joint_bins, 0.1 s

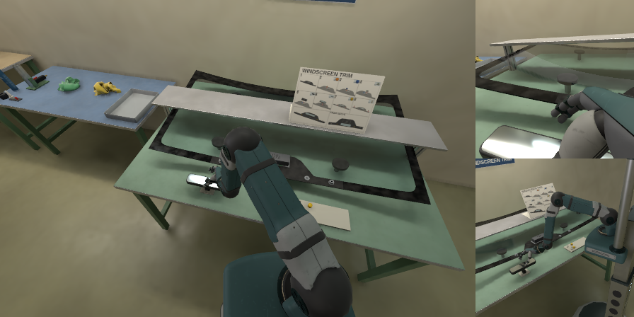R joints -26 65 107 -47 59, 589 294 915, 21 67 -71, 95 -30 0, 79, tips 15 0 124, 24 94 126, 6 94 126. Torso joints 802. Base. Camera 17 170 1749, 64 -3 -77, -5 -100 0

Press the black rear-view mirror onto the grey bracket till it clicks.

128 128 128 128 128 209 128 128 128 128 128 128 128 128 128 128 128 128 128
